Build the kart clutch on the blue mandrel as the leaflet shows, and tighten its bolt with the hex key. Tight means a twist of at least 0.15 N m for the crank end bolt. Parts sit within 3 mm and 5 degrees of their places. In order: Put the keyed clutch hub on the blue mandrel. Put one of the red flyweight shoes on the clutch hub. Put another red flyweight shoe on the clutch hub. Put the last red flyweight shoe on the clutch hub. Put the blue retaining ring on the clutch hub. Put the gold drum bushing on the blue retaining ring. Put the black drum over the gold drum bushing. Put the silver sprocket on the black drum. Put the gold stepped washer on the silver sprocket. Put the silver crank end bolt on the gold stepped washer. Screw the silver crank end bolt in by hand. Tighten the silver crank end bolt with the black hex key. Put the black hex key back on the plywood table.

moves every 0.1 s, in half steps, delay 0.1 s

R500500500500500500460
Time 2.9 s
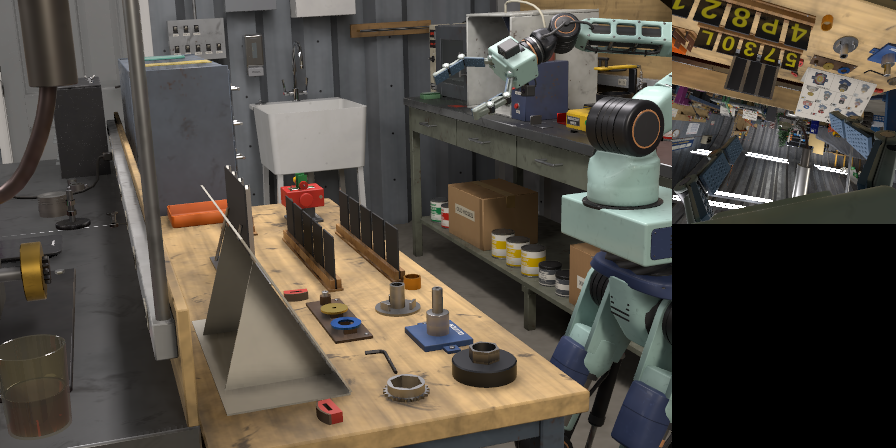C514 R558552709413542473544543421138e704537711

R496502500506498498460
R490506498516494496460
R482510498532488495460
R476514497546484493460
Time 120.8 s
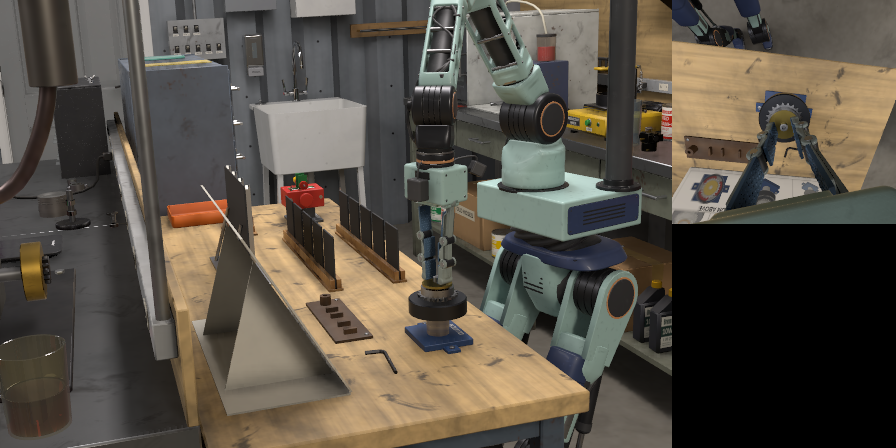C514 R537614610500600500566500425026e559491676

hold
hold
R502500500500500500483
hold
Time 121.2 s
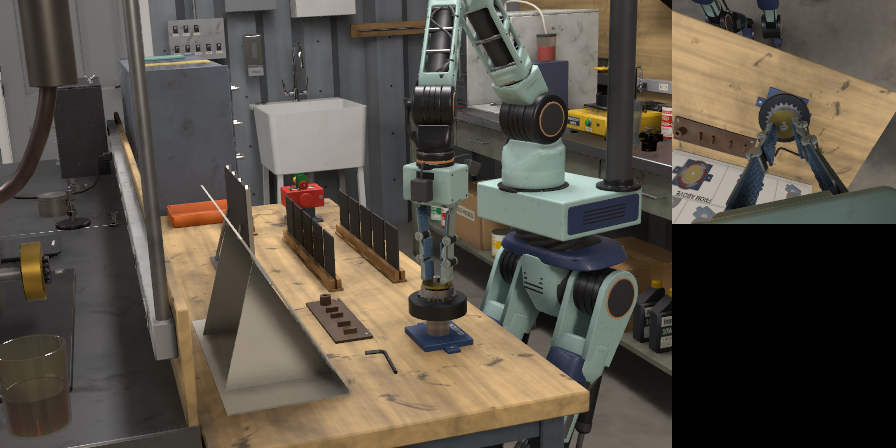C514 R537614610500600500576500435026e558491677

R500500500
hold
hold
hold
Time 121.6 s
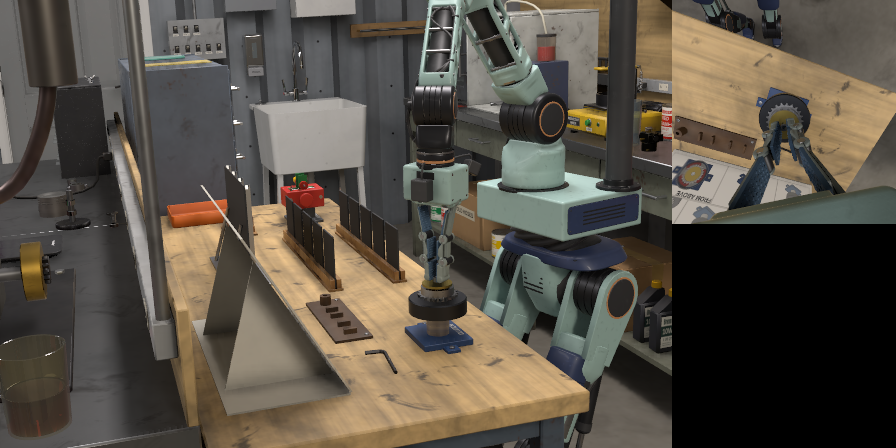C514 R537614610500600500576500435012e558491677

R500502500500506500497
R500502500500528500500
R500502500500554500500
R500502500500580500500
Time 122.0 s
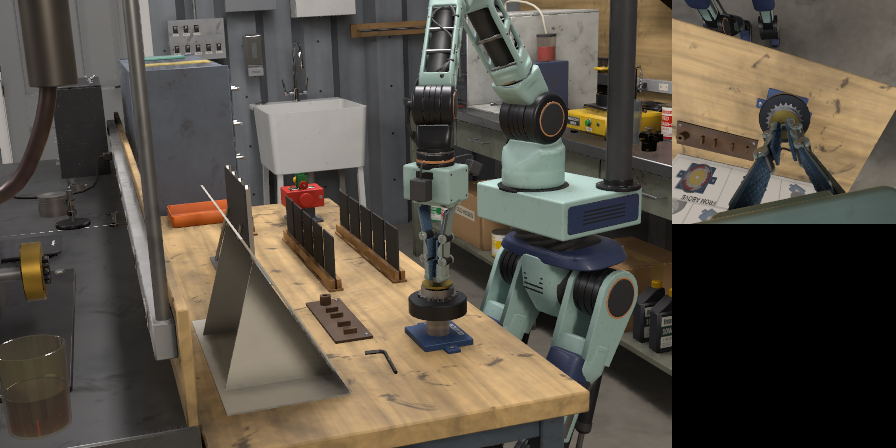C514 R537614610500600500573500432011e558491676

R500502500500600500500
R500502500500608500500
R500502500500608500500
R500502500500606500500e529496482
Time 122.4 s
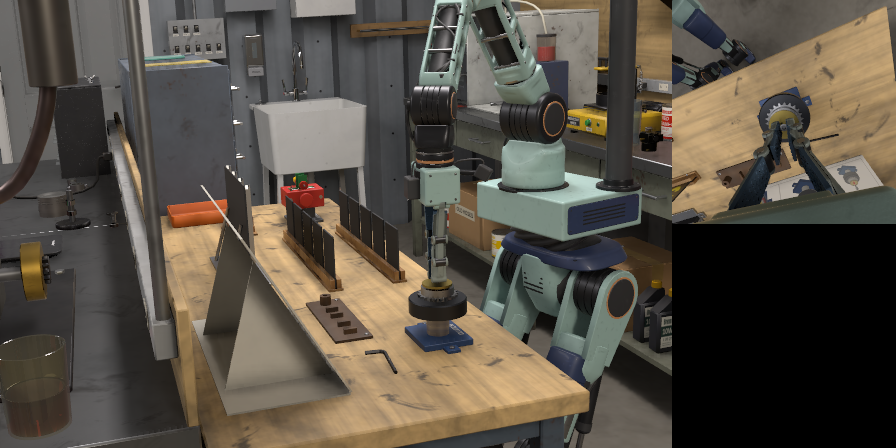C514 R537614610500600500506500400011e563490673

R500502500500606500500
R500502498500606500500
R500502498500608500500
R500502498500606500500
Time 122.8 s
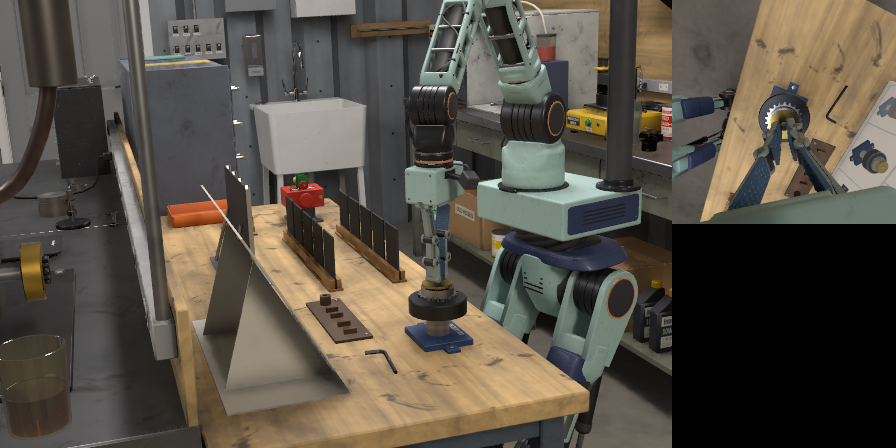C514 R537614610500600500431500427011e569489670

R500502498500606500500
R500502498500608500500
R500502498500606500500
R500502498500608500500
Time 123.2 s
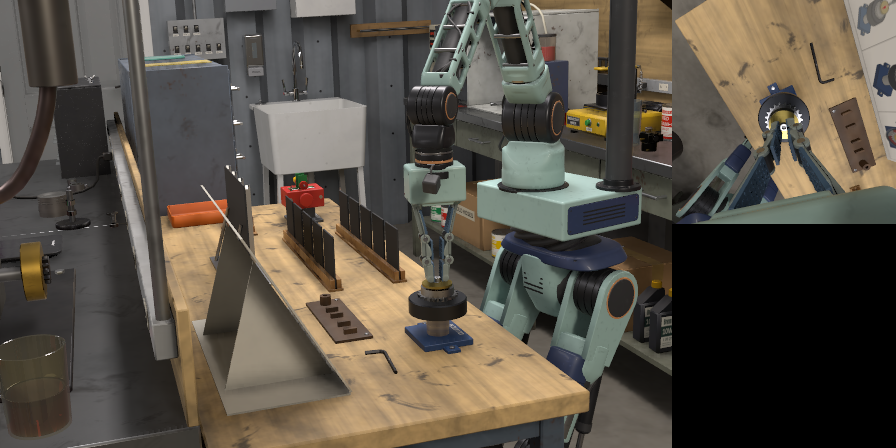C514 R537614610500600500400500500011e573489667

R500502498500606500500
R500502498500606500500
R500502498500608500500e529504480
R500502498500608500500
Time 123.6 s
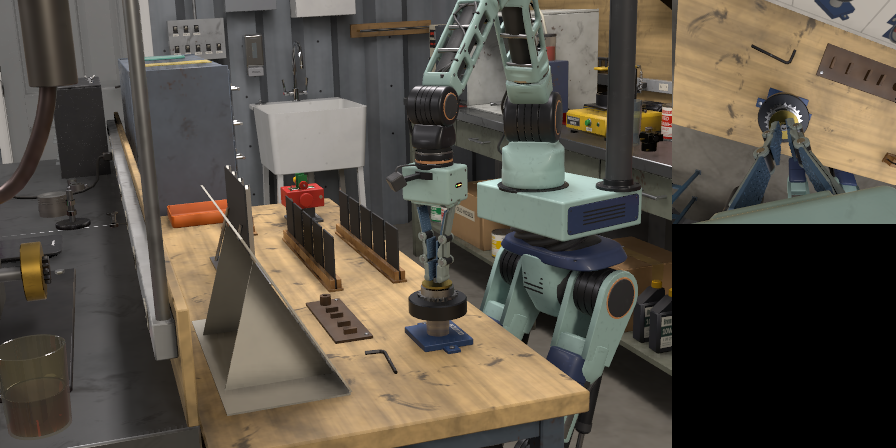C514 R537614610500600500432500573011e578489664

R500502498500608500500
R500502498500608500500
R500502498500608500500
R500502498500608500500
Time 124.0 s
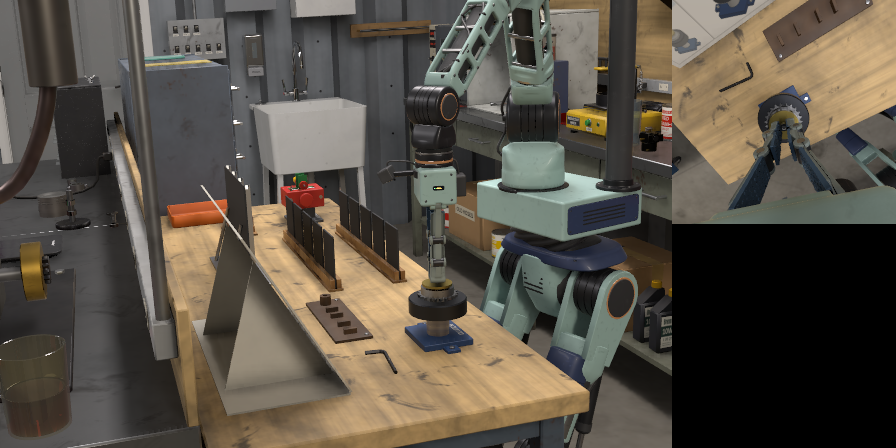C514 R537614610500600500507500600011e584490660

R500502498500606500500
R500502498500606500500
R500502498502608500500
R500502498502608500500e532516475
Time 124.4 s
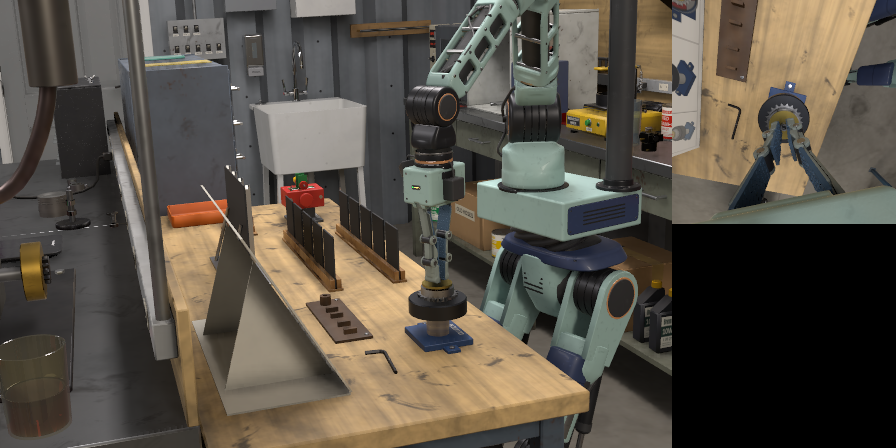C514 R537614610500600500578500563011e589492657

R500502498500606500500
R500502498500606502500
R500502498500604502500
R500502498500586500500
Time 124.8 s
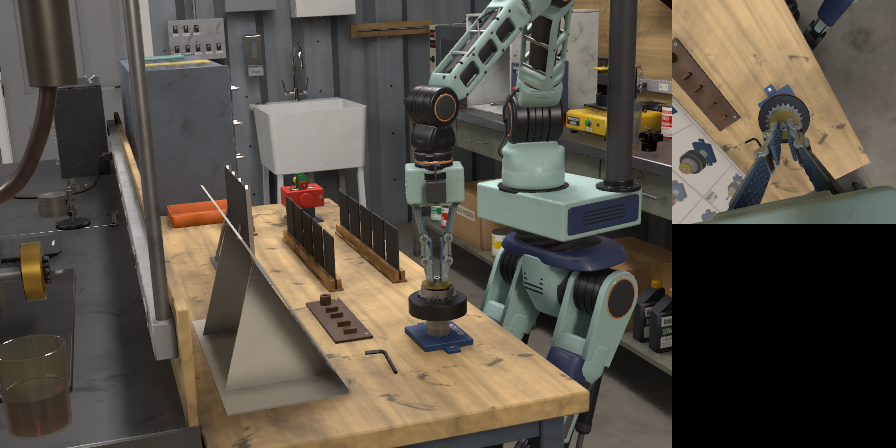C514 R537614610500600500599500486011e595495652

R500502498500562500515
R500502498500532500500
hold
hold
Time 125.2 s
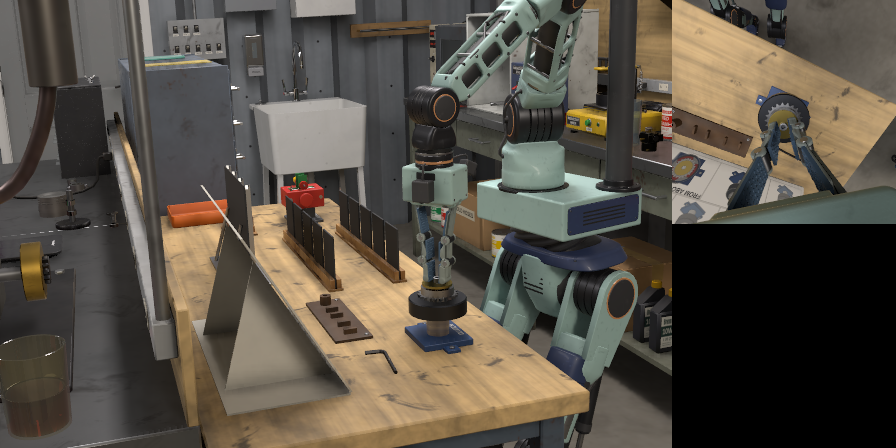C514 R537615609500600500581500442023e599497649

hold
hold
R500500500500472500500
R500500500500442500500
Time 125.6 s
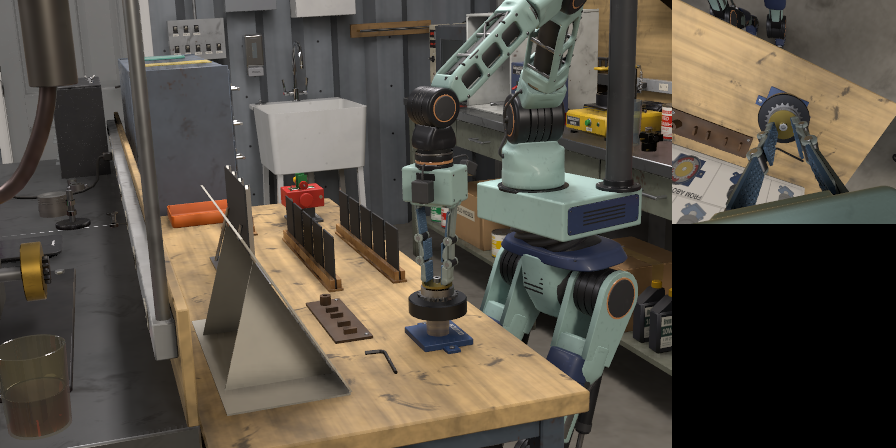C514 R537615609500600500583500444026e599497649

R500500500500418500500
R500500500500402500500
R500498500500396500500
R500500502500394500500e478488517
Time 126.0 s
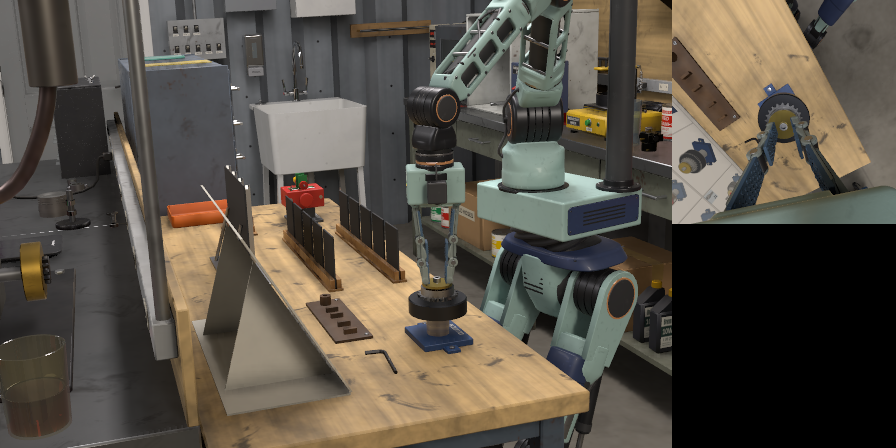C514 R537615609500600500600500506026e594494653

R500500500500392500500
R500500500500394500500
R500498500500392500500
R500500502500392500500
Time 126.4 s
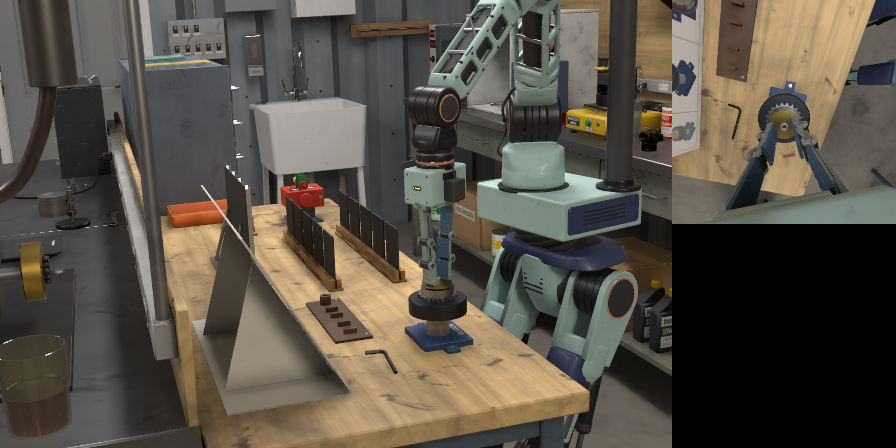C514 R537615609500600500564500577026e589492657

R500500500500392500500
R500500500500394498500
R500500500500394498500
R500500500500392500500
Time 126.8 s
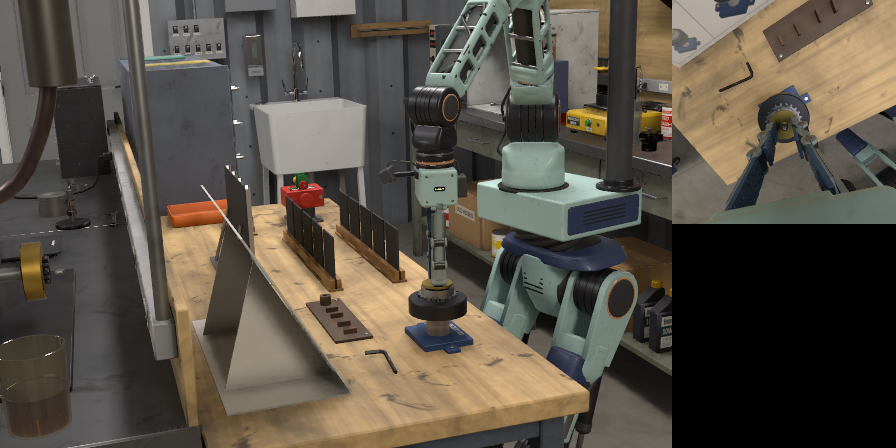C514 R537615610500600500487500599026e583490661

R500500500500392500500
R500500500500394500500
R498500500500394500500
R500500500500392498500
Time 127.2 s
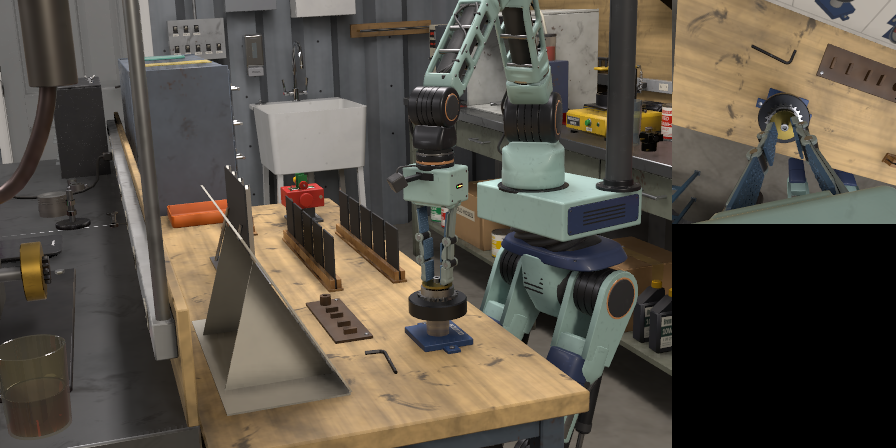C514 R537615609500600500425500566026e578489664

R500500500500392498500e481500510
R500500502500392500500
R502500500500394500500
R500500500500396500500
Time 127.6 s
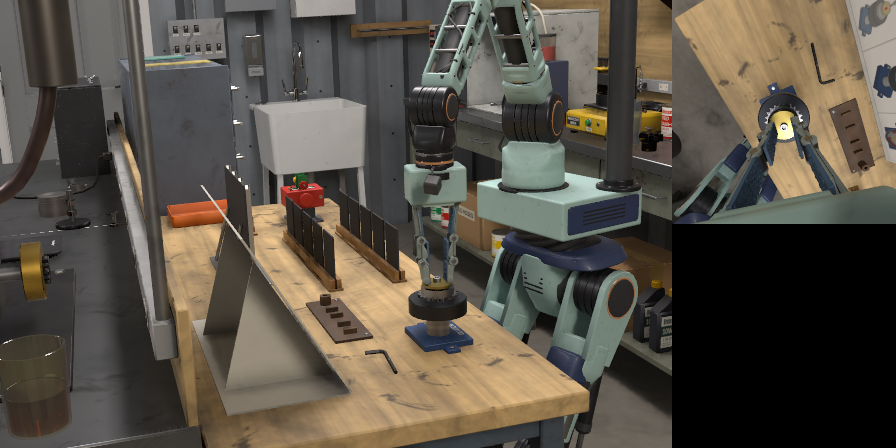C514 R537615610500600500402500479026e573489667

R500502500500394500500
R500500500500392500500
R500500500500394500500
R500500500500394500500
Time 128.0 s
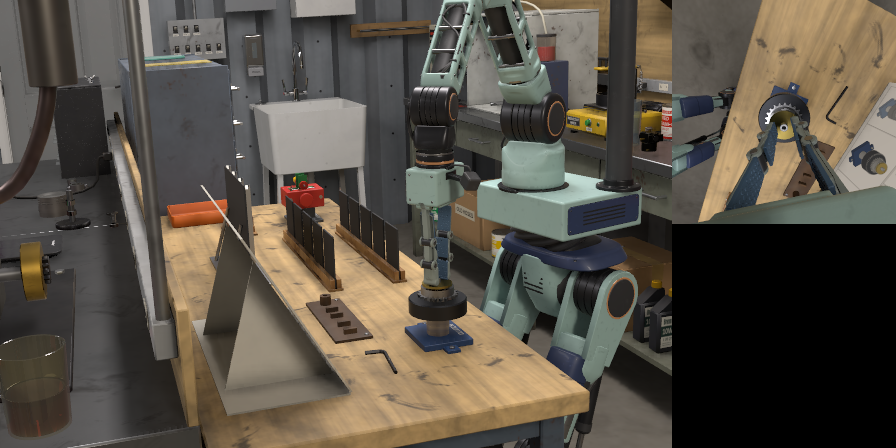C514 R537615610500600500449500414026e568489671

R500500500500394500500
R500500500500394500500
R500500502500392500500
R500500502500396500500
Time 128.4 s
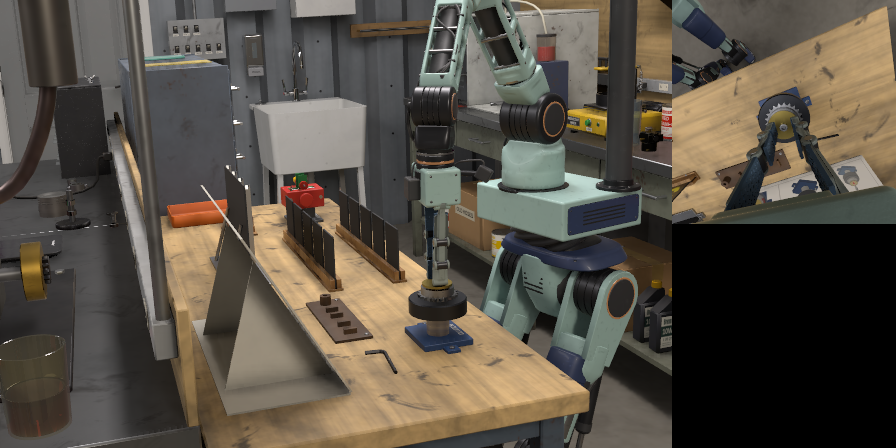C514 R537615610500600500527500404026e562490674

R500500500500416500500
R500500500500440500500e489504504
R500500500500468500500
hold
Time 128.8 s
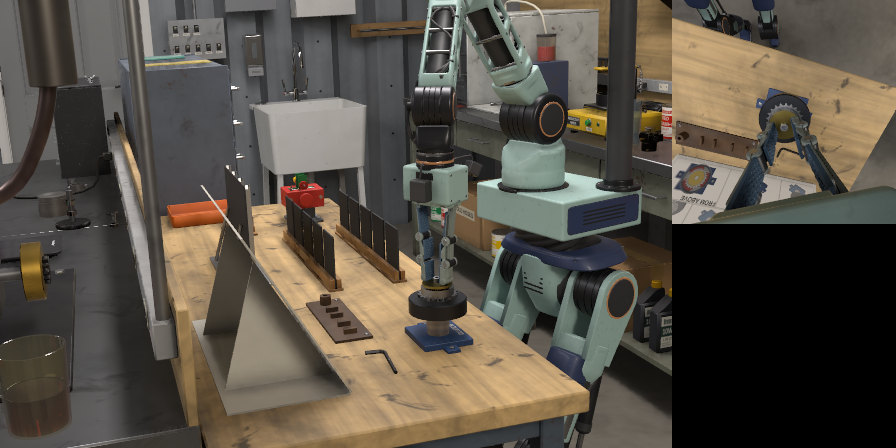C514 R537615610500600500575500434026e558491676

hold
R500500498500500500484
hold
R500500500
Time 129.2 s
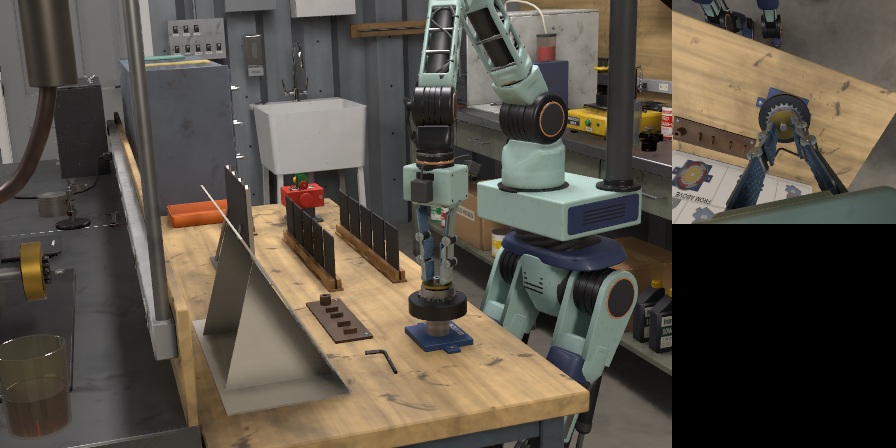C514 R537615610500600500576500435025e558491676

hold
R500500500500506500500
R500500500500526500500
R500500500500552500500
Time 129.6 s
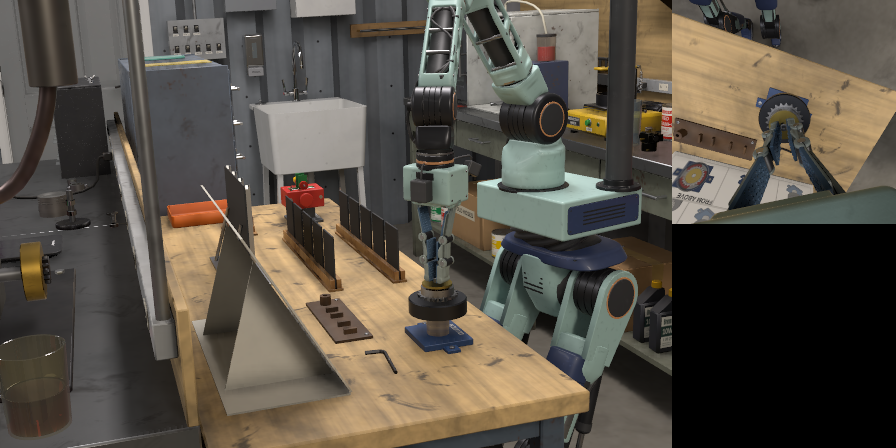C514 R537615610500600500575500434012e558491676

R500500500500578500500
R500500500500594500500
R500500500500600500500
R500500500500602500500
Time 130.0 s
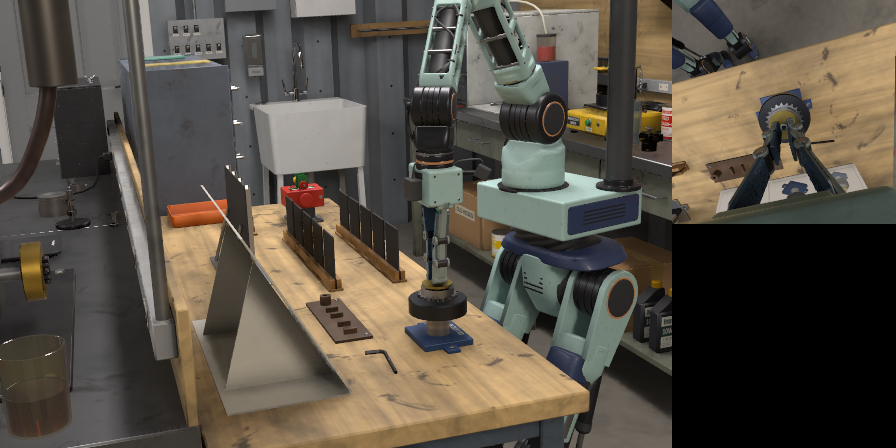C514 R537615610500600500520500402012e562490674

R500500500500604500500
R500500500500604500500
R500500500500602500500
R500500500500600500500
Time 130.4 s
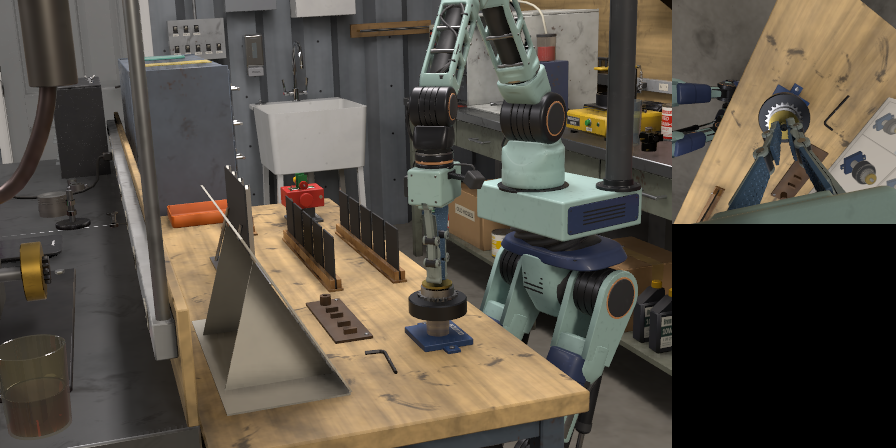C514 R537615610500600500444500417012e566489671

R500500500500602500500
R500500498500604500500e529500482
R500500498500602500500
R500500498500602500500
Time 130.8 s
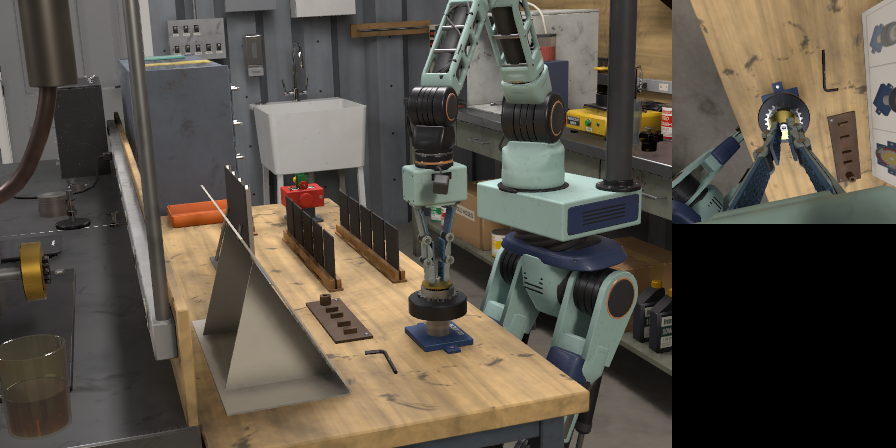C514 R537615610500600500402500480012e572489668

R500500500500604500500
R500500500500604500500
R500500500500602500500
R500500500500604500500
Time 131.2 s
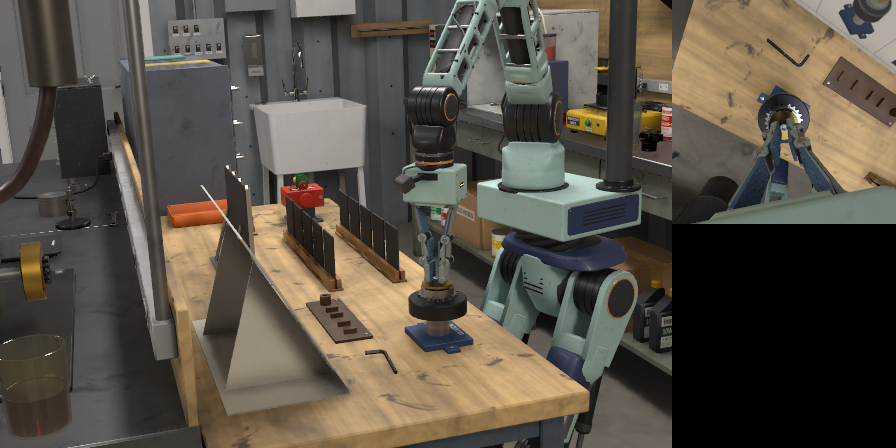C514 R537615610500600499417500556012e577489665

R500500500500602500500
R500500500500602500500
R500500498500602500500
R500500498500602500500
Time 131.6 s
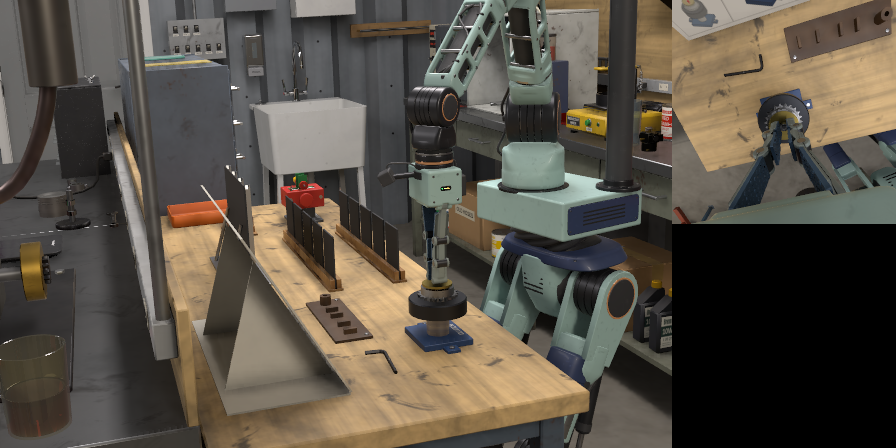C514 R537615610500600500481500598012e581490662

R500500498500604500500e530506478
R500500498500602500500
R500500498500604500500
R500500498500602500500
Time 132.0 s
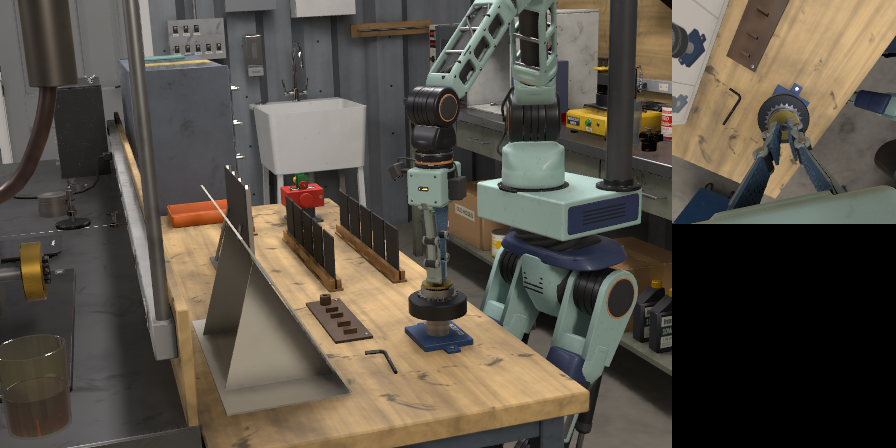C514 R537615610500600500556500583013e587491658

R500500500500602500500
R500500500500598500500
R500500500502582502500
R500500500502558500514
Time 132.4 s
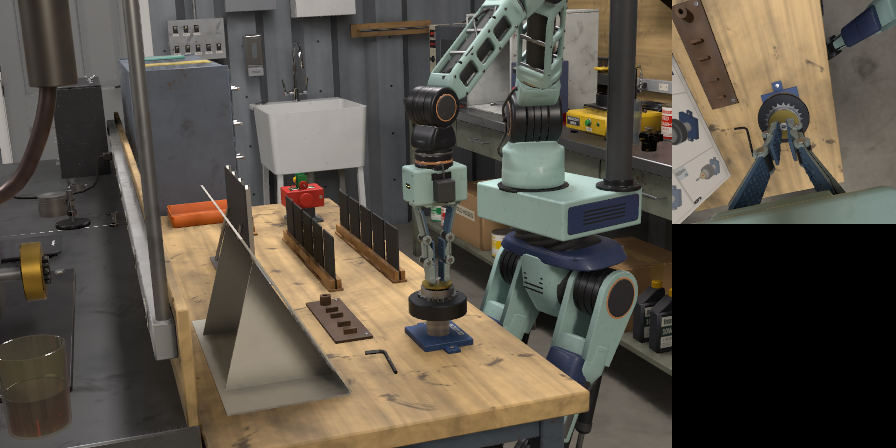C514 R537614609500600500596500529012e592493654

R500500500500530500500
R500500502500510500500
hold
hold
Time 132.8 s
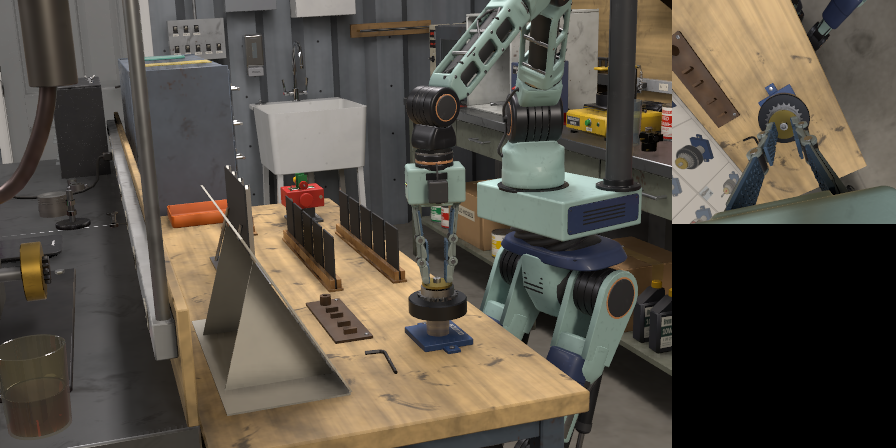C514 R537614609500600500600500501026e594494653

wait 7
R500500500500500500485
hold
hold
hold
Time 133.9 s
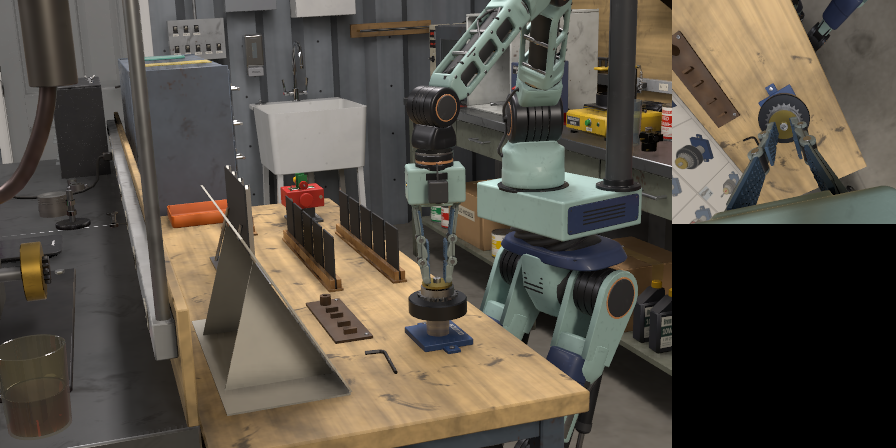C514 R537614609500600500600500502019e594494653

hold
hold
R500500500500510500500
R500500500500530500500
R500502500500552500500
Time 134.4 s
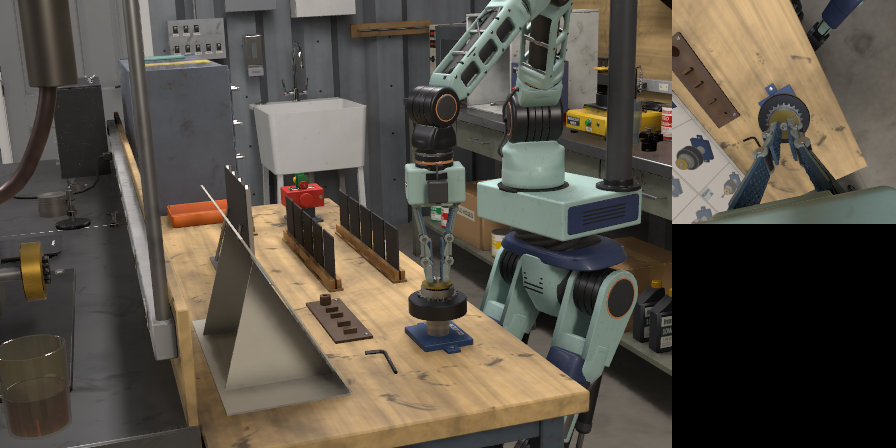C514 R537614609500600500600500499013e594494653

R500502500500570500500
R500500500500570500500
R500500500500558500500e522514484
R500500498500536502513
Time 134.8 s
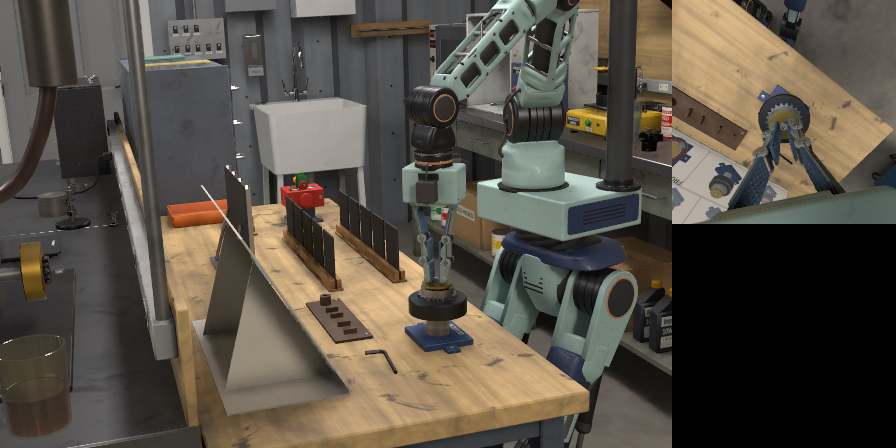C514 R537614610500600500589500454013e597496650

R500500498502514502500
hold
hold
hold
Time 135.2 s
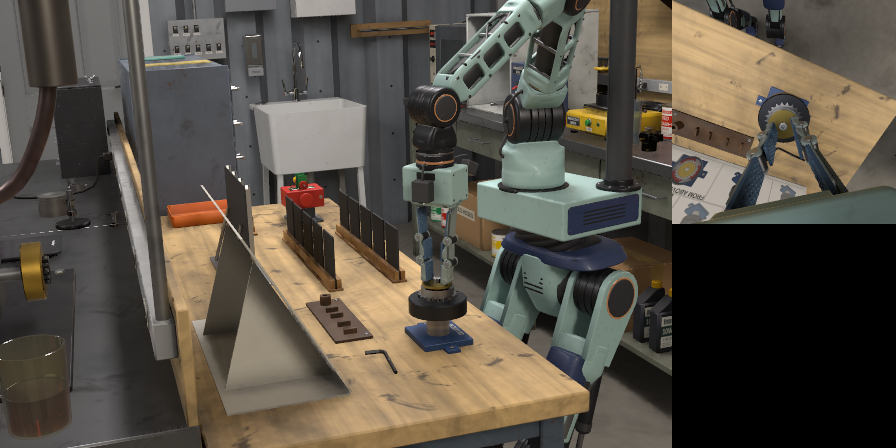C514 R537614609500600500580501440026e600498648

hold
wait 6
R498488500500492500500
R495476497500480500500
R490482490498460500500
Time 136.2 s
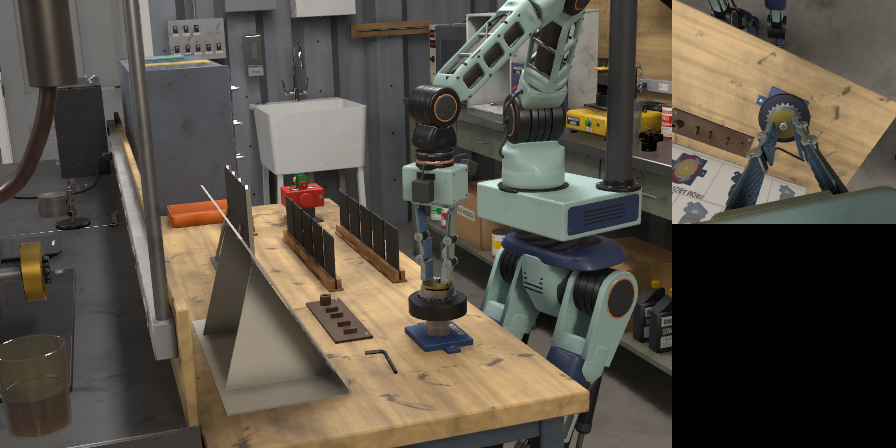C514 R536613609499600500582501442026e600497649

R487496485498440498500
R483502484500432500500
R481502483500430500500
R484502482500428500500
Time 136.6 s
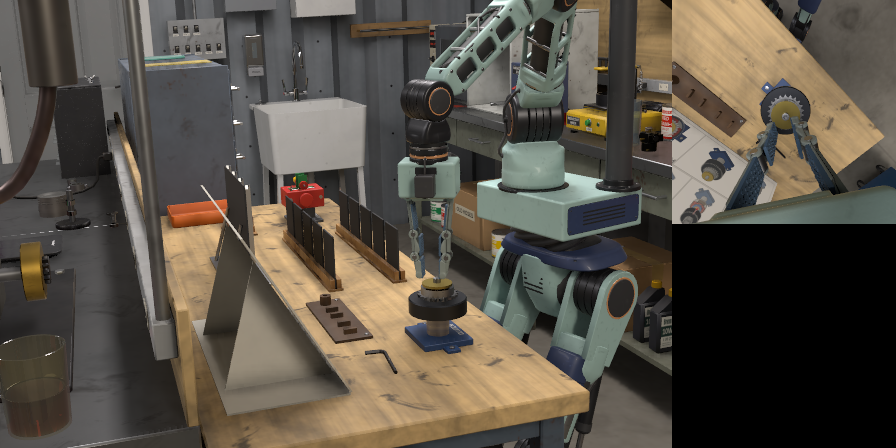C514 R534612607500600500598500479026e595496650

R484504482500428500500
R484502482500428500500
R483502484498428500500
R483502484498428500500
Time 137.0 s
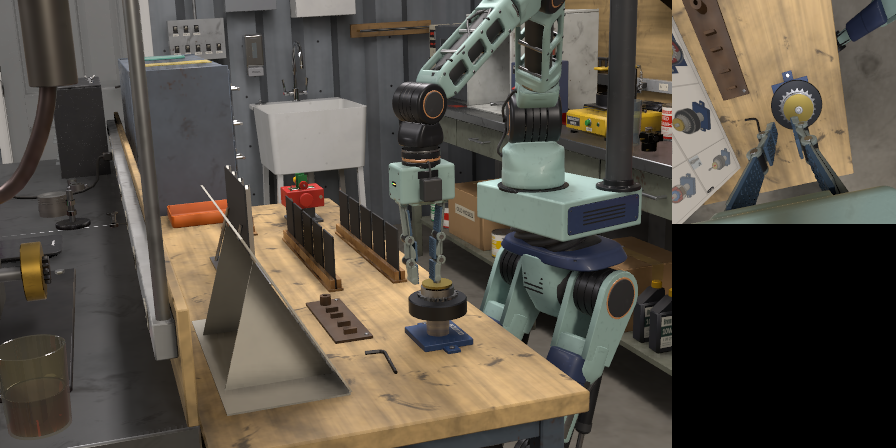C514 R530612603500600501594500534026e588497650

R483502484500428500500
R484504482500428500500
R482504481498428500500
R481504483498428500500
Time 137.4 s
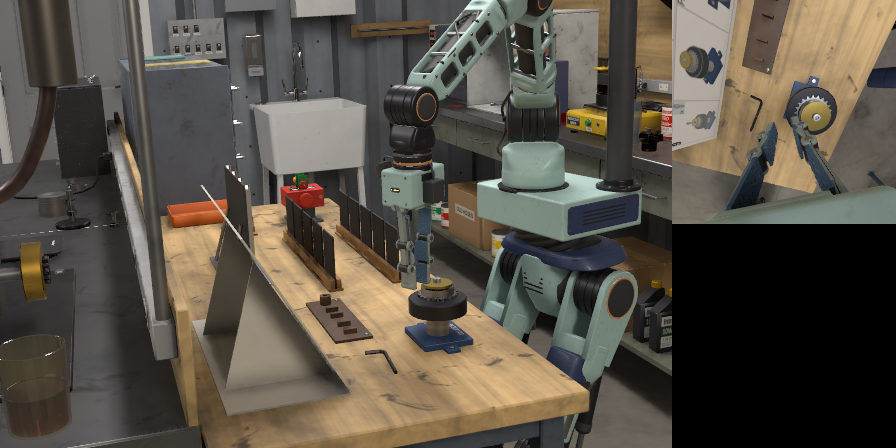C514 R526613599500600501562500579026e582498650

R483504484500428500500
R484506482500428500500
R483506484500430500500
R483506484498428500500
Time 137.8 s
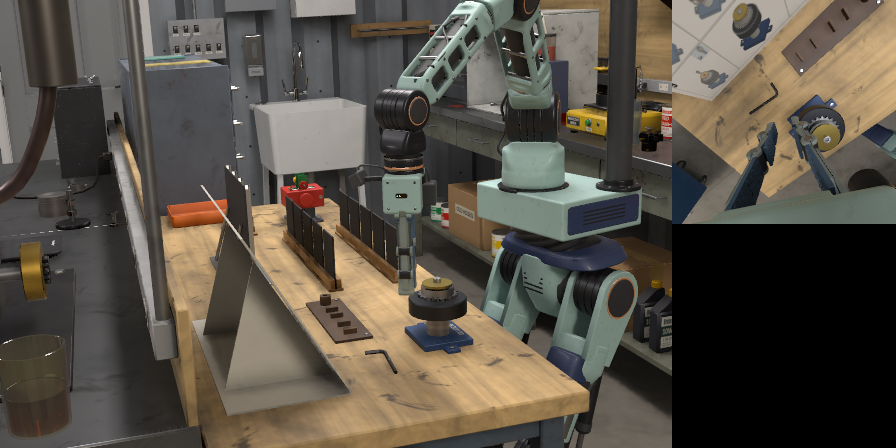C514 R523614595500600500511500599026e575501650

R483506484498428500500
R483506484500428500500e478514497
R484506482500428500500e479516495
R484508482500426500500
